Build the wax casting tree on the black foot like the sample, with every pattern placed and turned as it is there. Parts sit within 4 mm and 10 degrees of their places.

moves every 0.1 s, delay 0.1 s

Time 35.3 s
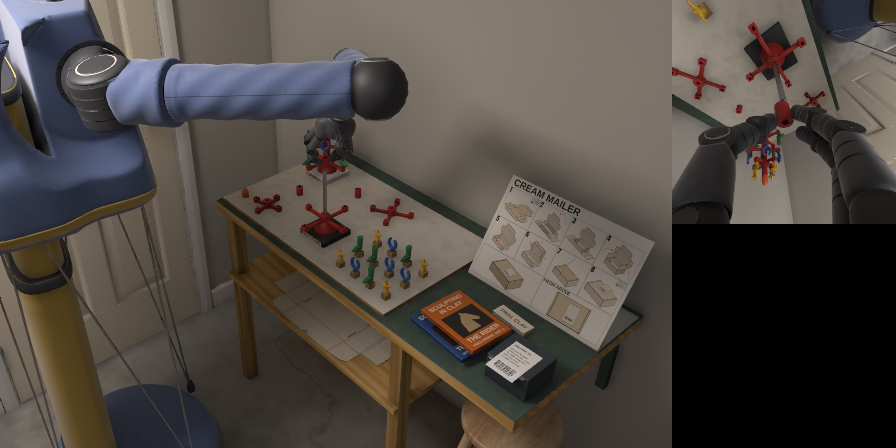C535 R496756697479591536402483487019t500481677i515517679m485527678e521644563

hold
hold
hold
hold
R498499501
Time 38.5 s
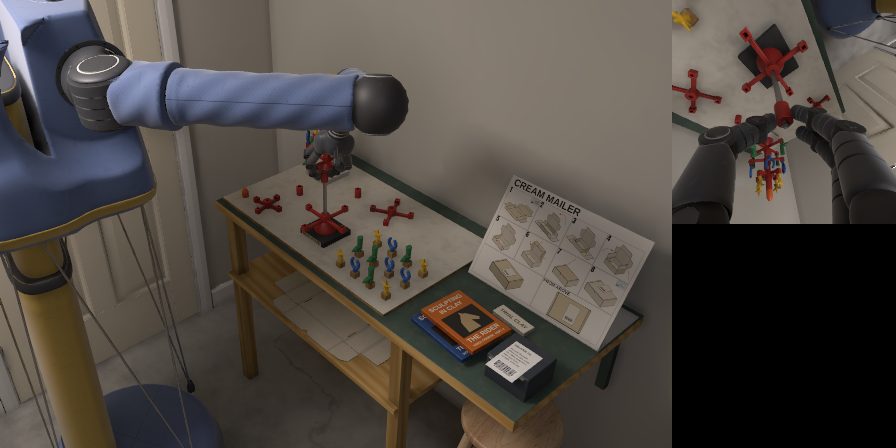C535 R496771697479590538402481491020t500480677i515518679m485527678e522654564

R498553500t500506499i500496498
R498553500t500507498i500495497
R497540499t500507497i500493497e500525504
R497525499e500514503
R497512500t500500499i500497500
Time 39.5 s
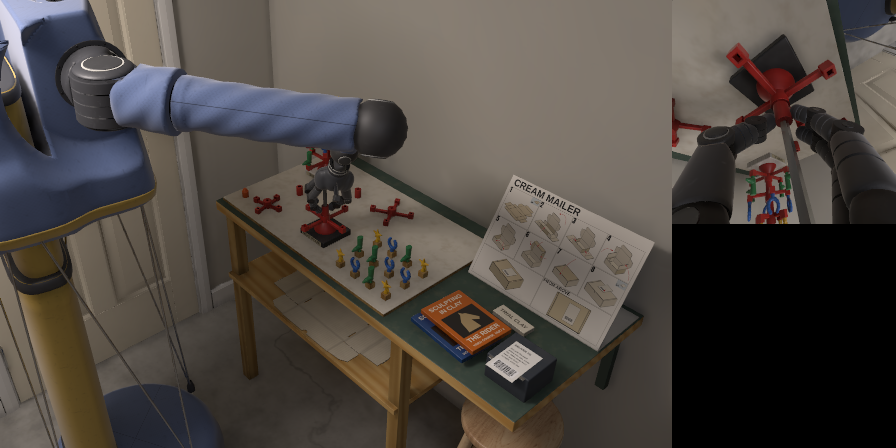C535 R496796697479590538402481491020t500479677i515516680m485527678e523668569

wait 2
Rt500501500i500500499
Rt500500501i500499500
Rt500499500i500500501m500501500
Rt500498499i500501500m500503500
Rt500497499i500503500m500504500
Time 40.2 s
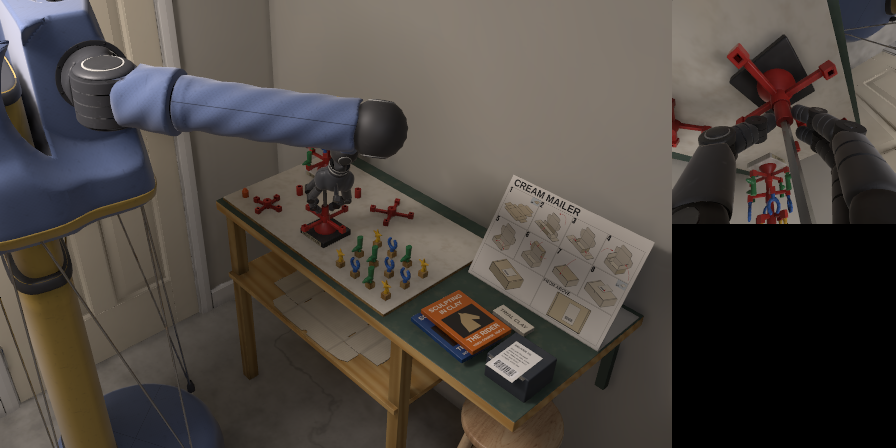C535 R496796697479590538402481491021t500479677i515518680m485528678e523668569

Rt500497500i500504500
Rt500497500i500503500m500499500
Rt500497500i500505499m500497500
Rm500495500
Ri500503499m500495500
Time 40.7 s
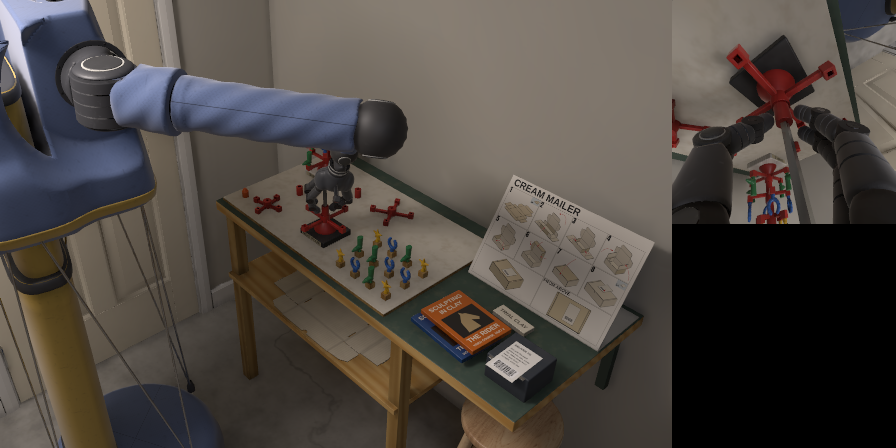C535 R496796697479590538402481491029t500474677i515524679m485528678e523668569

hold
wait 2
Ri500499500
R499497500
R501490497
R501482492500501500500
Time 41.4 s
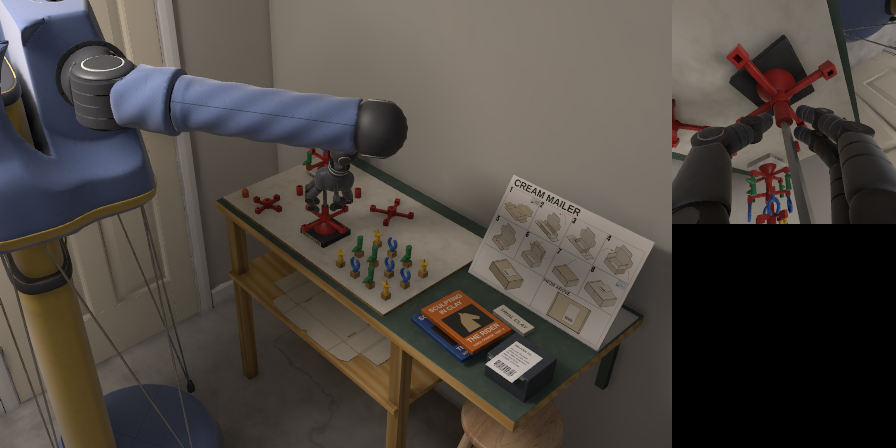C535 R496795696479590538402481491028t500474677i515524678m485525678e523667568

R494479482499503500500
R486482472498507499500
R485490462496514498500e492494467
R489498456495520497500e491496463
R498506457495525497500e490501467
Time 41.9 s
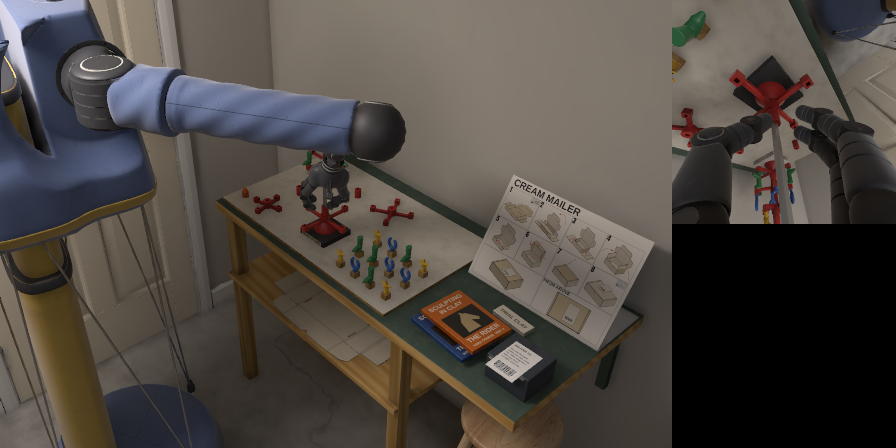C535 R492788681489592537402484511028t500474677i515524678m485525678e520662553

R508512460495527496500
R518512467496528496500
R524517472497528495500
R530519480499528495500e495511491
R535519489500526495500
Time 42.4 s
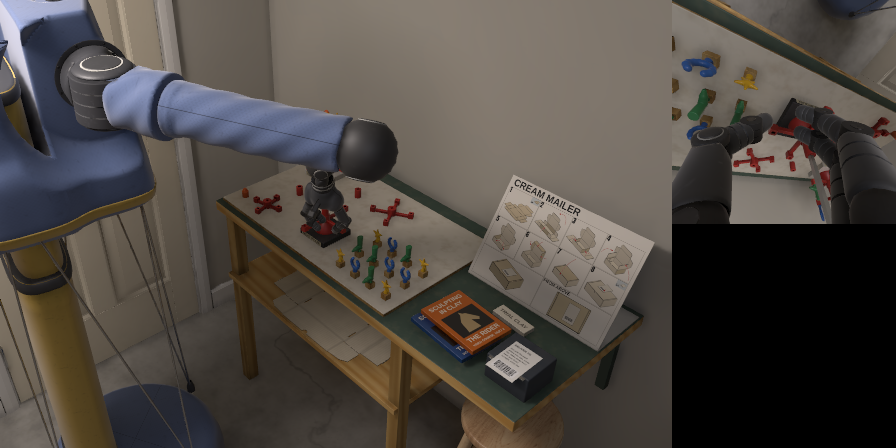C535 R501795664510594533416491553028t500474677i515524678m485525678e516667542

R540518501500521495500
R539515511501516496500
R526510512501509497500
R511503507e502501506
R502499502e501497502
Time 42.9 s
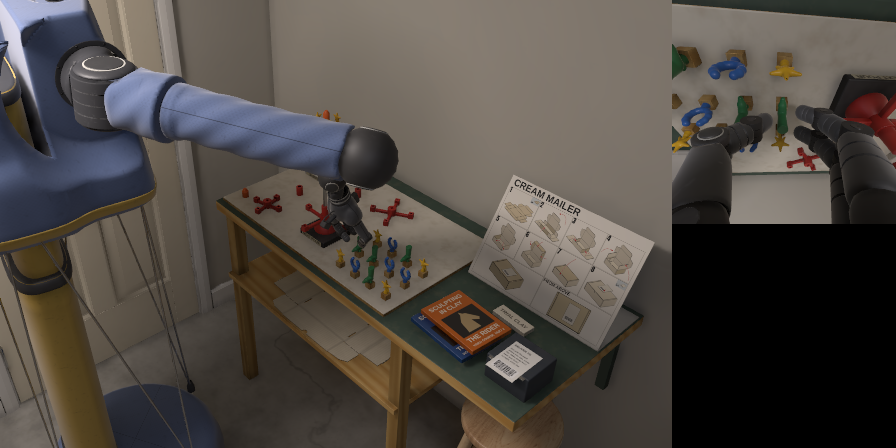C535 R519804666525593529435494576028t500474677i515524678m485525678e517671547

hold
hold
hold
R498504501
R498509501t500504499i500497499m500498499
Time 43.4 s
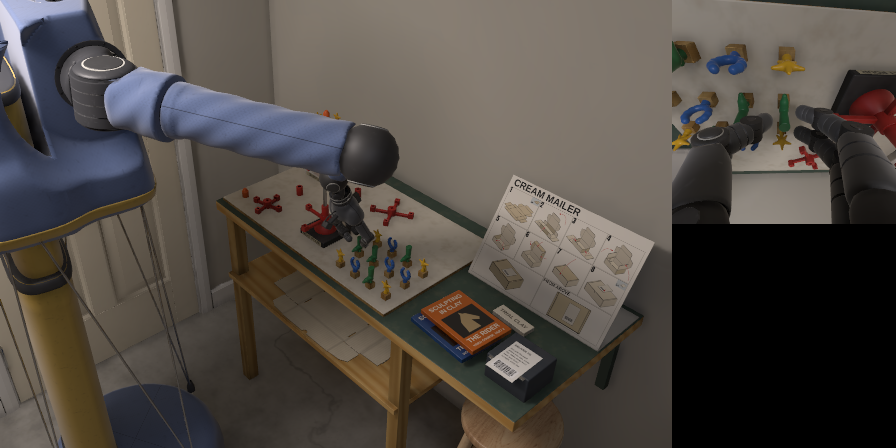C535 R519804666525592529435494575028t500474677i515524678m485525678e518671548

R498513501499500500500t500502500i500498500m500498500
R498513500t500504499i500497499m500497499
R498510500t500500501i500500501m500499500
R499506500
Rm500500501
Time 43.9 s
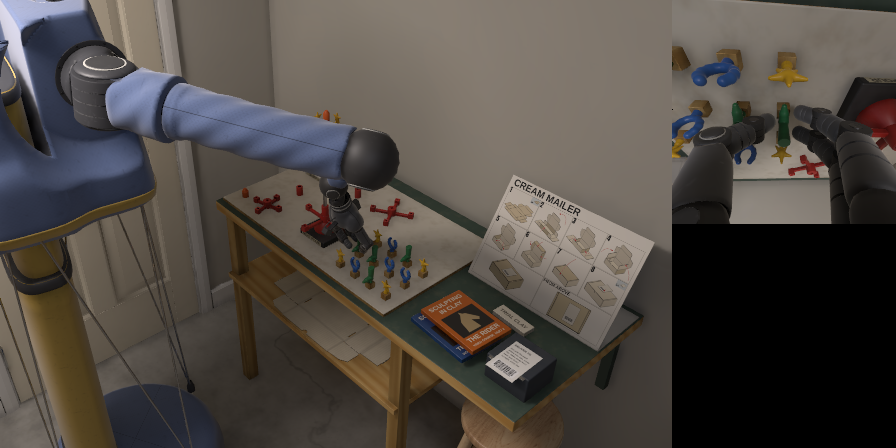C535 R519810666525593528435495575023t500477677i515522678m485522677e518675550

R498500500
Ri500500499
Rt500500499
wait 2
Rt500504500i500496500m500495500
hold
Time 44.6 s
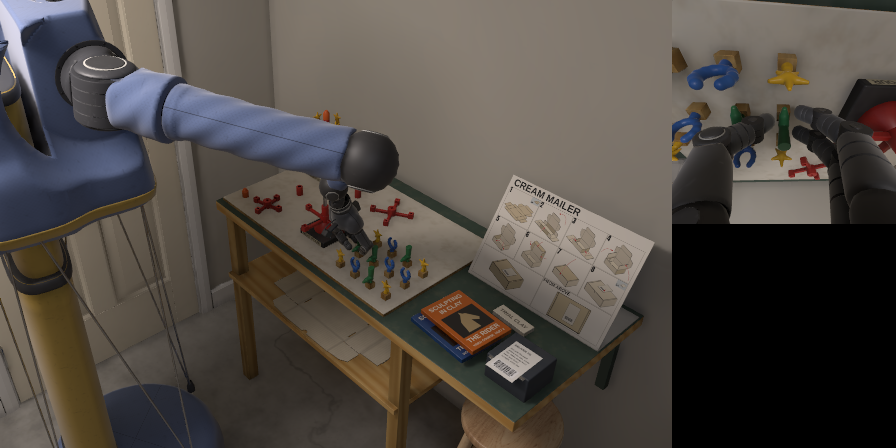C535 R519811666525593528435495575022t500477676i515522678m485522678e518675550

Rt500504501m500495500
Rt500505500i500496500m500494500
Rt500505500i500496500m500495500
Rt500506500i500496501m500494500
Rt500500499i500496501m500499500
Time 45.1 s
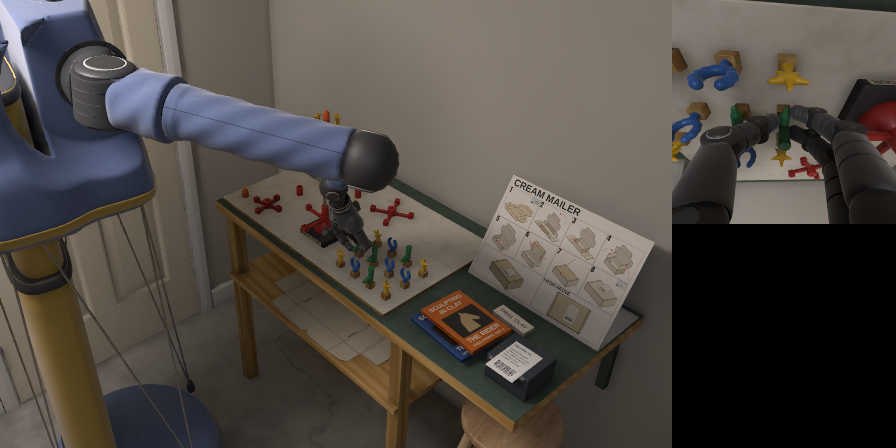C535 R519811666525593528435495575010t500483677i515516678m485515679e518675550

Rt500500499i500495500
Rt500505498i500498499m500495498
Rt500510497i500496498m500492497
Rt500514495i500494497m500489496
Rt500514495i500492497m500489496
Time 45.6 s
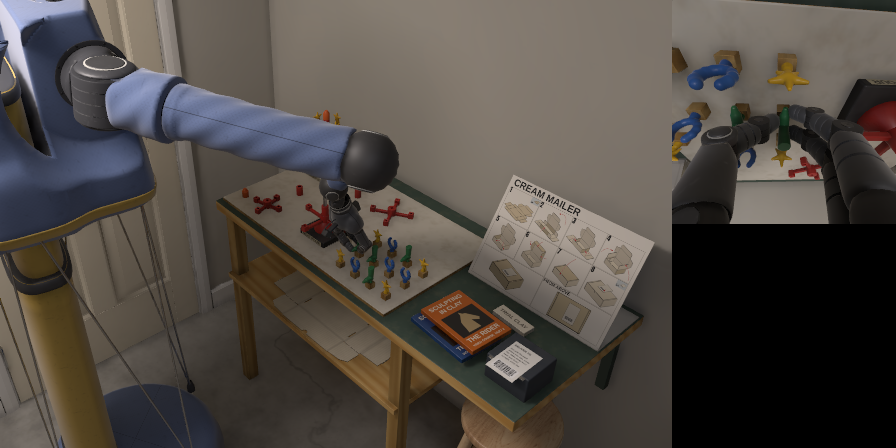C535 R519811666525593528435495575007t500484677i515514678m485514679e518675550

R499497501t500513495i500492496
R499492501
R497484501m500488495
R489476504
R478470508e503487503
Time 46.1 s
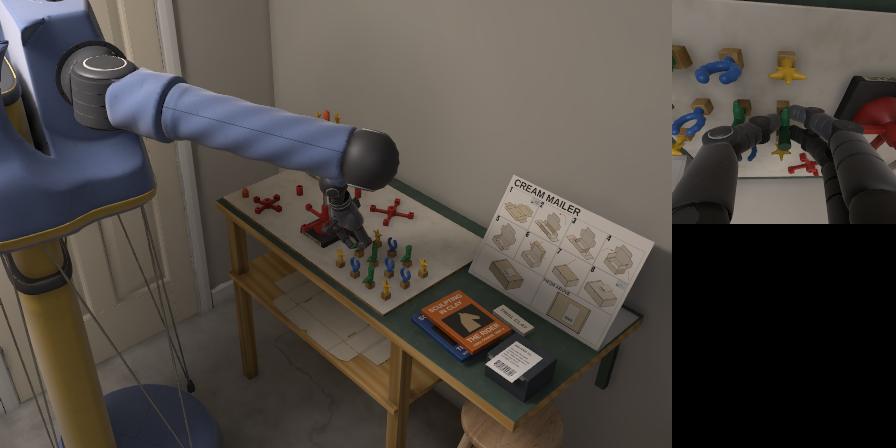C535 R517805666525593528435495575007t500484677i515514678m485514678e518672549

R463467515e506486517
R451467520e509487529
R443470523e511490539
R441477523e511493548
R441491523e510502556
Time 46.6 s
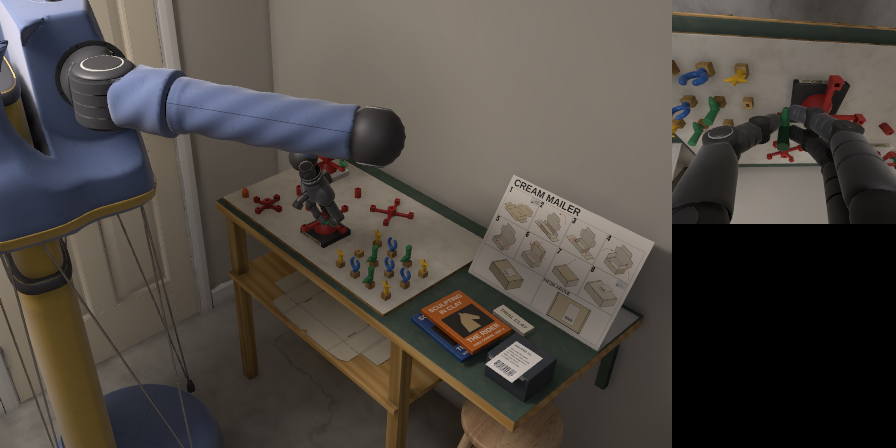C535 R493791676525592529435495575007t500484677i515514677m485514678e523666566

R447504520e507511554
R466509512e503512534
R486506505
hold
hold
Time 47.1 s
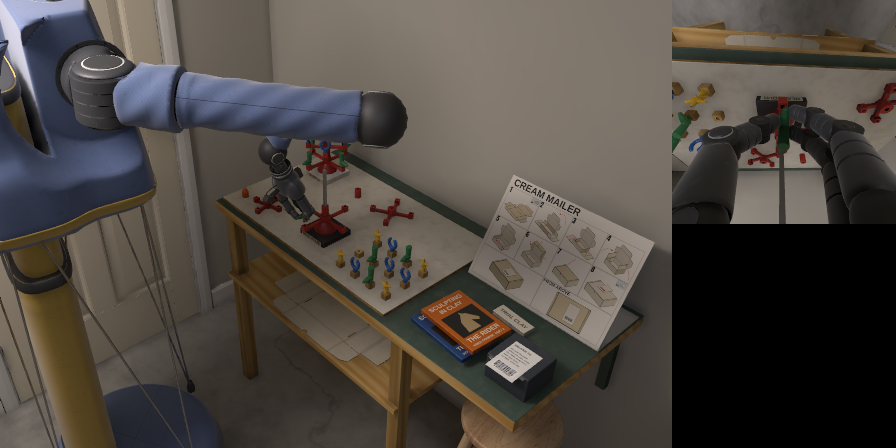C535 R479793681525593528435495575007t500484677i515514677m485514678e524670582

hold
hold
hold
hold
R498501500498499498500
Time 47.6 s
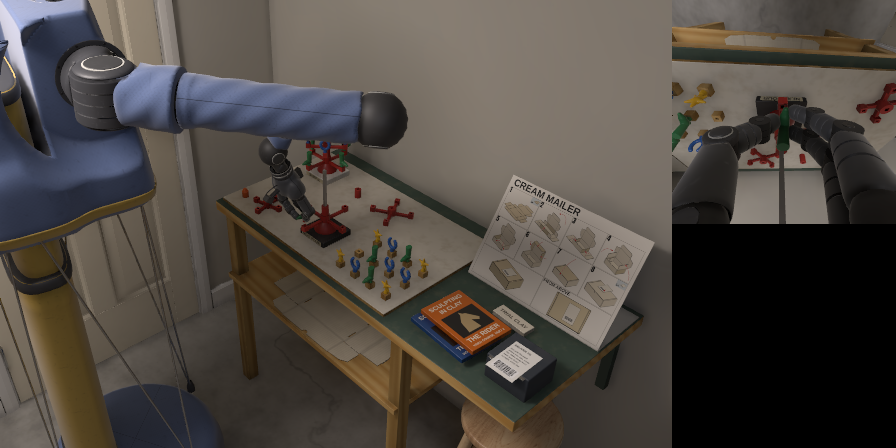C535 R479793681525593528435495575007t500484677i515514677m485514678e524670583

R498502501496499496500
R498503502496499496500
R498502502498499497500
R498503500
R498504499
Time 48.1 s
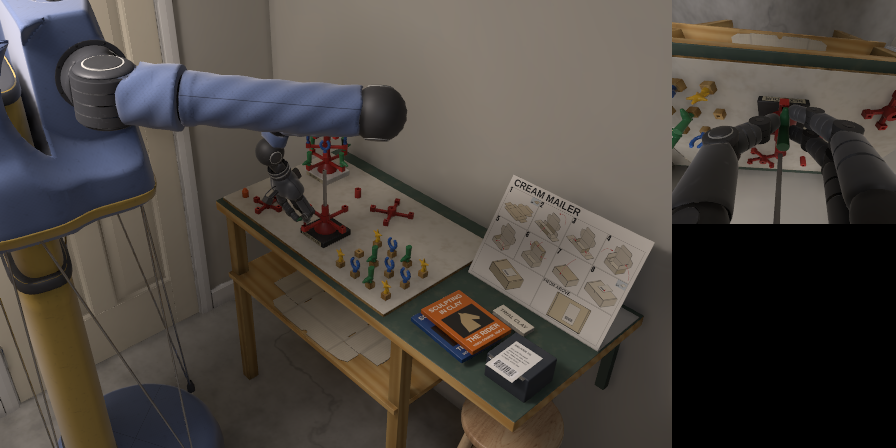C535 R479795681529592525433501574007t500484677i515514677m485514678e525670590

R498505499
R498505500
R499505501
R499505501
R499503501
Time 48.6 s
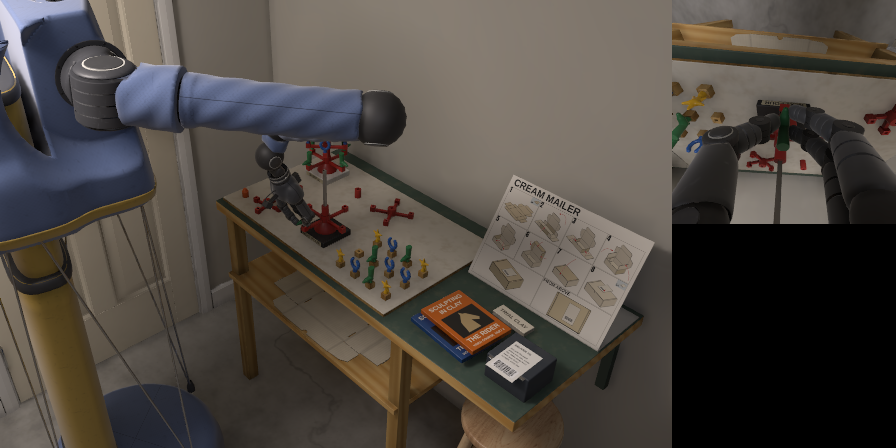C535 R479799681529592525433501574007t500484677i515514677m485514678e524673590

hold
hold
Rt500509496i500494498m500492497
Rt500503499i500498499m500497499
Rt500499500i500501500m500501500
Rt500498500i500502500m500502500
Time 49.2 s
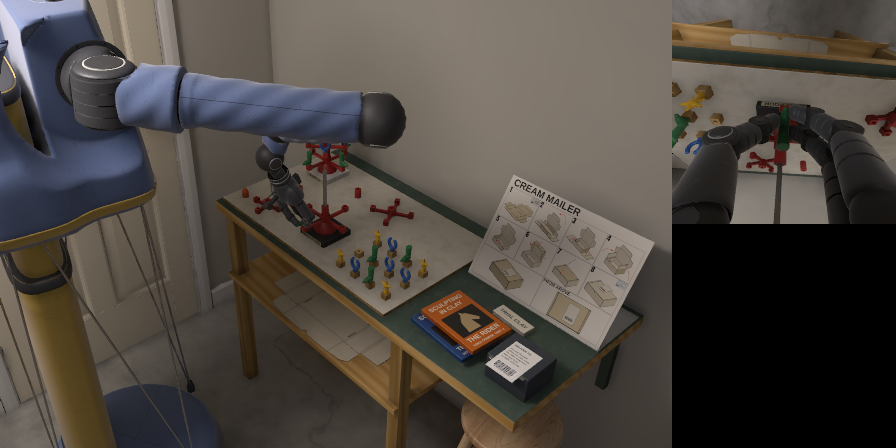C535 R479799681529592525433501574008t500483677i515514678m485515678e524673590

Rt500497500i500503500m500503500
Rt500496500i500504500m500504500
Rt500494499i500506500m500507499
R498499500t500496500m500505500
hold
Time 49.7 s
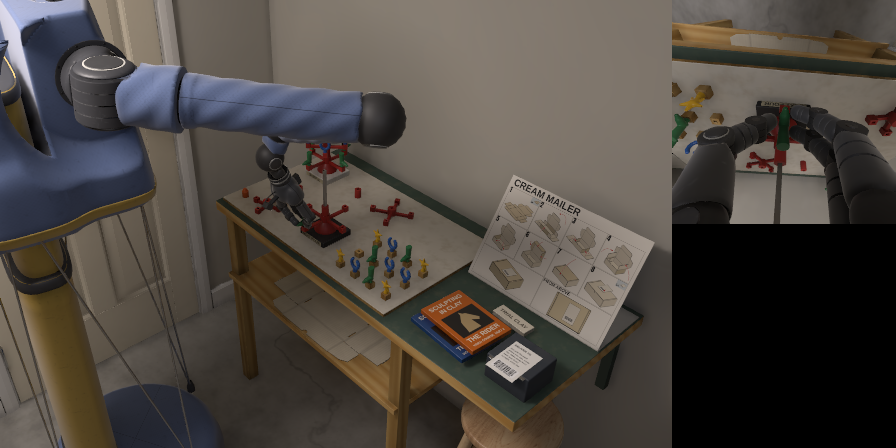C535 R479799681529592525433501574020t500478676i515520678m485520678e524674590

Rt500499500m500501500
R499497501
R499489501
R499479500i500501500
R503466498e501471493
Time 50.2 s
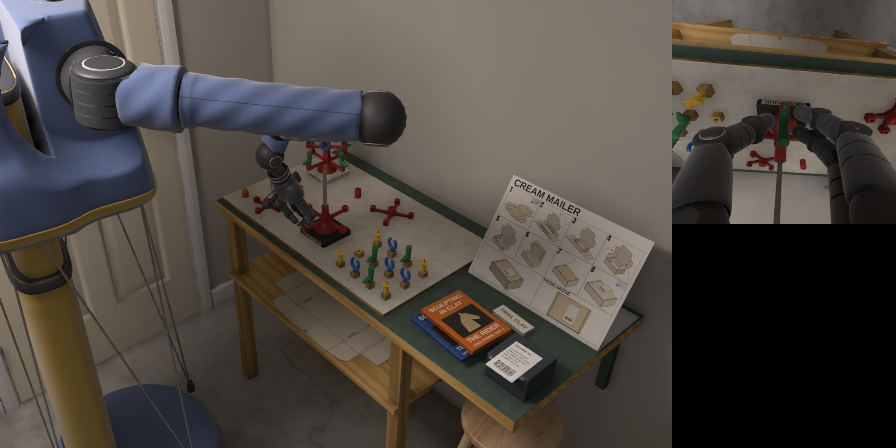C535 R480795681529592525433501574023t500476676i515522678m485522678e524671590

R510458494
R526462487500501500500
R540475478500501501500
R550490473501501502500e489494419
R552503471e485503421
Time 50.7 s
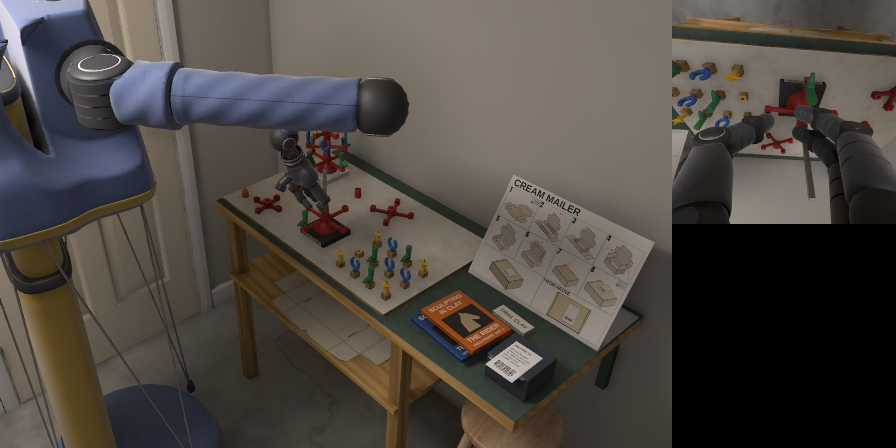C535 R495781673528593525434500575024t500476676i515523678m485522678e523658567

R552514471502500501500e483509428
R549520473502501501500
R547526475502501501500
R544527477
R536536479501500501500e489517474
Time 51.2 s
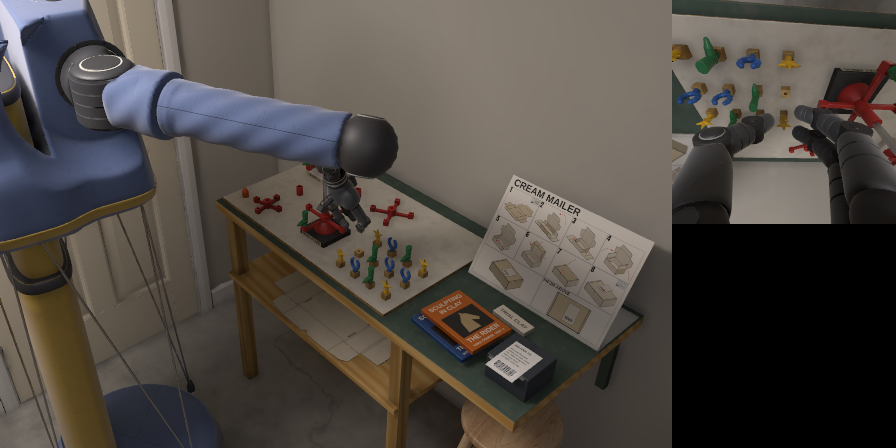C535 R521792659526593527435496575024t500476676i515523678m485522678e515664539

R528537483e493516484
R516527490
R505512496
hold
R497499501
